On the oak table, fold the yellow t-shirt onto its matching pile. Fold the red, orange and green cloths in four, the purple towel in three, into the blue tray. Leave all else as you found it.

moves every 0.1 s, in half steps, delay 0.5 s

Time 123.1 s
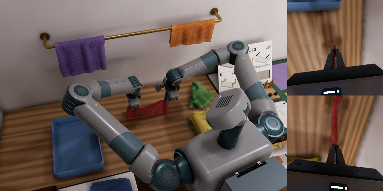C547 R531789509493596528476471593005e615706515 L479790495492596528475471592010e434688418

R510534463508500502500 L511534465508500502500
R510534463508500502500 L513534464508500502500
R510534463508500502500 L513534464508500502500
R511534465509500504500e476524499 L513534464508500502500
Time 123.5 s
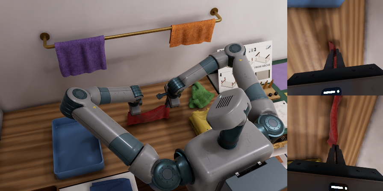C547 R532796505491594534476465591005e613710515 L481796491491594534476465590009e432692418

R513532464509500504500e472524497 L511532462508500502500
R511532462508500502500e473528498 L511532462508500502500
R510532460508500502500 L513532461508500502500
R512532459 L511530462507500503500
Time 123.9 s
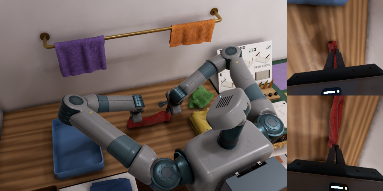C547 R533802499490592538477460589005e609714515 L482802486490592538476460589009e428700416

R512532459508500502500 L513530461507500503500
R513530461508500502500 L512530459507500503500
R512530459508500502500 L512530459508500502500
R512528459508500502500 L512530459
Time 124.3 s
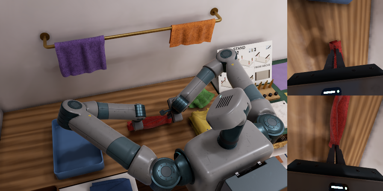C547 R535808494489590543477456587005e605718515 L484808480489590543477456587009e426706415

R511526458507500503500 L513528456507500500500e490560485
R513526456507500503500e464536487 L513526456507500503500e484572479
R514524458507500503500 L514522458507500503500
R510516470 L510514470
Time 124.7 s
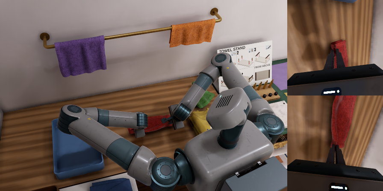C547 R537813488488588546477452585005e600725514 L485813474488588546477452585009e425713415

hold
hold
hold
hold
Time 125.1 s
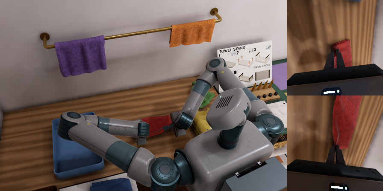C547 R538817482487586549478449583005e594731512 L487817468487586549478449583009e423722412

hold
R501494502500500500525 L501496502500500500521
R500492507 L500492507
R500492507
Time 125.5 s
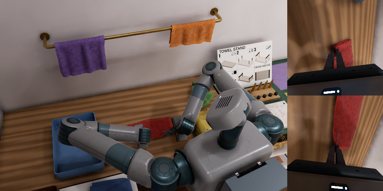C547 R539820478486585551478447582005e591734511 L488820464486585551478447582009e422728411

hold
hold
hold
R508478479486500497516 L506478480486500497514
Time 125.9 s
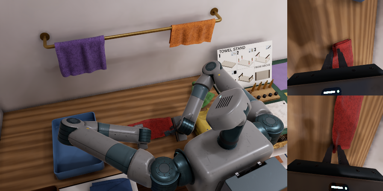C547 R539820478486585551478447582030e591734511 L488820464486585551478447582030e422728411

R513458461474500493500 L511458462473498491500
R520442464469500491500 L510446463470488486500
R522440482472500494500 L504448476472476482500
R523442499478500495500 L497454492476466480500
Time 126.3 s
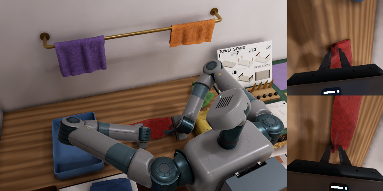C547 R539819479486585551478447582030e591733511 L488819465486585551478447582030e422727411

R525444510481500496500 L496458500480462480500
R532444517e570444513 L493468504484458482500e501464494
R538442523492500498500 L494476509488456484500
R544440529 L493488511489454486500
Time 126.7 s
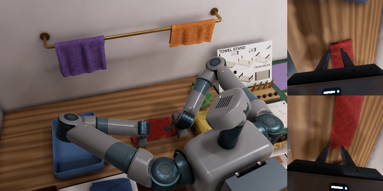C547 R541813474489591540477458588046e594729512 L488814461489591540473458587044e422720410

R547442534 L492492514490454488500
R550442537 L492496517491454489500
R551442536502500499500 L492498517493452488500
R551442536 L494498516493452488500
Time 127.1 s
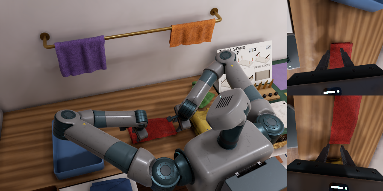C547 R544806476491594532476467591046e605721515 L487808460492595529454471584044e421713408

R551440536 L494498516493452488500
R551440536e587458488 L494498516494454490500
R551440536503500501500e590458486 L494498516494454490500
R551442536e587458480 L494500516492452491500
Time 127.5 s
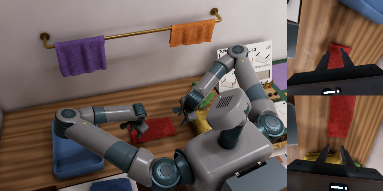C547 R552795482491595530476469592046e617712516 L486807463493598520430480569044e422711409

R551442536e588464478 L494500516491452489500
R551442536 L494498516493452488500
R551442536 L494498516493454488500
R550442535502500499500 L494498516494454490500
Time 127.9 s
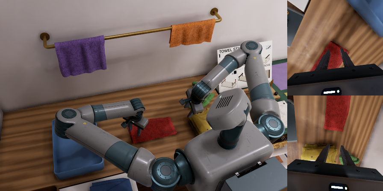C547 R560786488492595531476468592046e631706515 L485807466495599515413488549044e422713410

R550442535 L494498516494452490500e504502507
R550440537 L494498516494452490500
R550440537503500501500 L494498516493452488500
R550440537 L495498518493452488500
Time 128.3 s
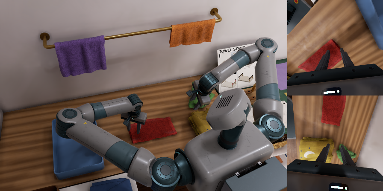C547 R568777494491595531476467591046e646699512 L483807469497600509403495524044e423714411

R547444534 L494498516493456488500
R534458524 L496498512495468492500
hold
R509490504
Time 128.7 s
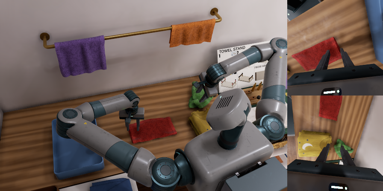C547 R576768500491594532475467591046e660696507 L482807471501600505400502499044e423714411

hold
hold
R501498497
L501498497
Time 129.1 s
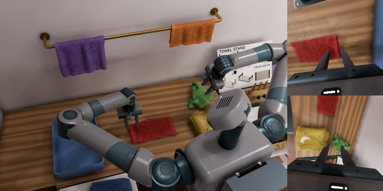C547 R582760505491594533476466591046e671695502 L481807474507600502403507476044e423716411

hold
R498498497
L500498496
R498498497
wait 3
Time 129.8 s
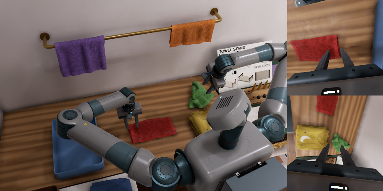C547 R583759505491594533476466591046e672695501 L481807474507600502404507475044e423716411

L502516499500500500504
L502532499
L502546499
L500550500502500499500
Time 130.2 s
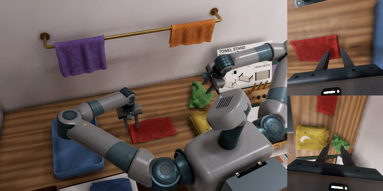C547 R583759505491594533476466591046e672695501 L481807474507600502404507475044e423716411

L502552499501500497500
L502550499e500528504
L501536497
L499520498
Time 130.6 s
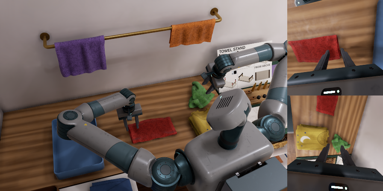C547 R583759505491594533476466591046e672695501 L481810474507600502404507475048e423717412

hold
hold
hold
hold
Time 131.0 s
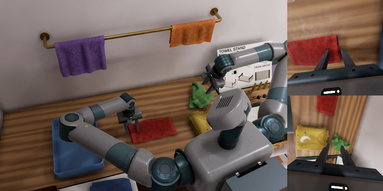C547 R583759505491594533476466591046e672695501 L481818474508600502404508475048e423722412

L502504499
L502508499
L501512497
L501512497
L499514498
L499514498
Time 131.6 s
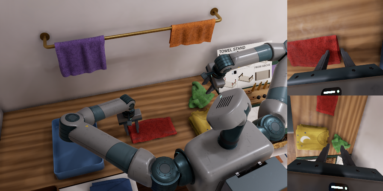C547 R583759505491594533476466591046e672695501 L481820474508600502404508475048e423723413

hold
hold
hold
L504502500502500499497
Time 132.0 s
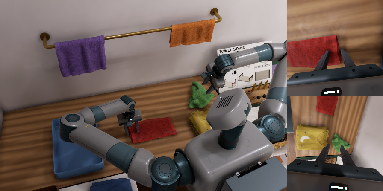C547 R583759505491594533476466591046e672695501 L481821474508600502404508475048e423725413

L510502501502500496500
L513502501503500493497
L515502502502500492500
L515502502502500492497
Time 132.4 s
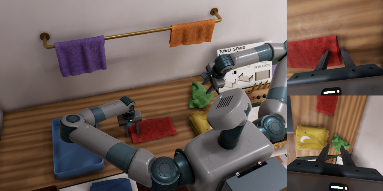C547 R583759505491594533476466591046e672695501 L481823474509600502404509475048e423726413

L517502501502500492500
L514502500501500494497
hold
L507504500501500497497
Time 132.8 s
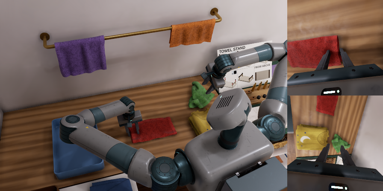C547 R583759505491594533476466591046e672695501 L483823475511599503404511475043e423726413

hold
L504504500502500499497
hold
L503502498502500499497
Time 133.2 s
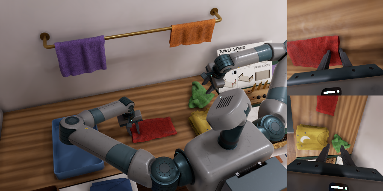C547 R583759505491594533476466591046e672695501 L484823475514599504404514475037e423727412

hold
L502502499499500498497
hold
L501502497500500500497
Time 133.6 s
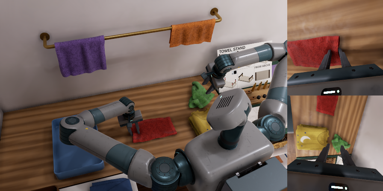C547 R583759505491594533476466591046e672695501 L485823475514599504404515475032e423727412

L501502497500500500494
L503502498
L504502500500500500494
L506502498
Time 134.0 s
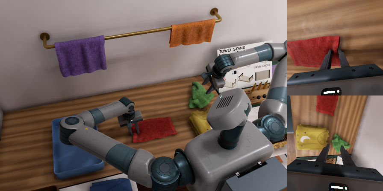C547 R583759505491594533476466591046e672695501 L485823475515599504405516475026e423728412

L503502498500500500494
L503502498
L503502498500500500496
hold
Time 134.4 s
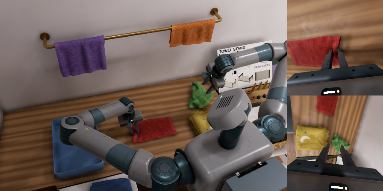C547 R583759505491594533476466591046e672695501 L485823476515599504405516475016e423728412

L502502499500500500496
hold
L504486500499500503500
L509460499499500506500e508468516
L514434500498500508500
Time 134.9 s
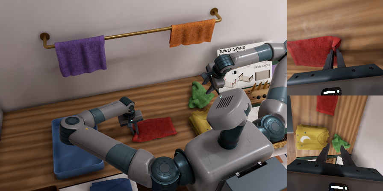C547 R583759505491594533476466591046e672695501 L485823476515599504405516475012e423728412

L517418501498500508504
L518414503498500508500
L520412502497500507500
L519412504497500507500
L519412504497500507500
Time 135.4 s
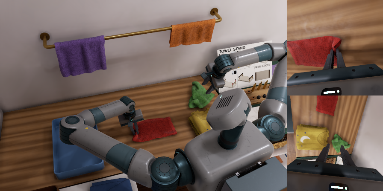C547 R583759505491594533476466591046e672695501 L486821476514599504404515475011e423726413

L521412503497500507500e520444520
L523412502498500508500e523442521
L521412503498500508500e524440520
L515412502e524442516
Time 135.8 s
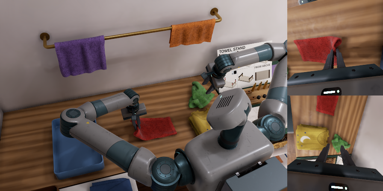C547 R583759505491594533476466591046e672695501 L489808476510599503404510475011e425718415

L510412501499500506500
L503410501498500504500
L494410499498500504500
L493410500
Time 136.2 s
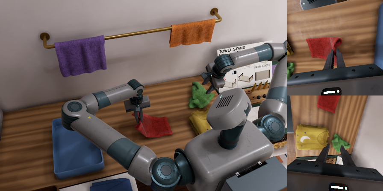C547 R583759505491594533476466591046e672694501 L492794477506600502404507474011e428709418

L490410499499500503500
L490410499498500504500
L483412496e509454487
L472418497499500503500e504458481
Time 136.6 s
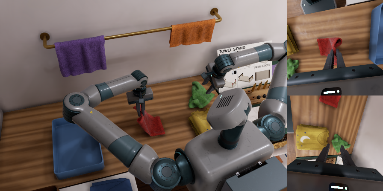C547 R583759505491594533476466591046e672695501 L494781478503600501403503474011e431699419

L462424496
L451428493
L445428495
L442430494
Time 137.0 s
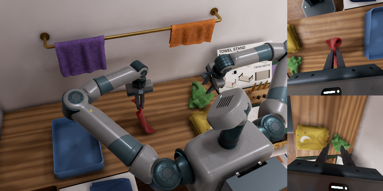C547 R583759505491594533476466591046e672695501 L492766478501600500403501474011e432692418

L454444494
L471464495
hold
hold
